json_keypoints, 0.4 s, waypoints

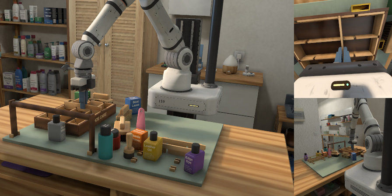R 501 -280 68, 0 0 -100, -100 3 0, 4. Base. Camera 1525 320 440, -92 -30 -27, -32 95 5
{"arm": {"points": [501.1, -280.1, 188.2, 513.1, -280.3, 68.2, 489.0, -279.6, 68.2]}, "base": [0.0, 0.0, 0.000]}

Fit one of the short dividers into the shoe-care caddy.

{"arm": {"points": [501.1, -280.0, 183.1, 511.2, -280.1, 63.1, 491.1, -279.5, 63.1]}, "base": [0.1, 0.0, 0.000]}
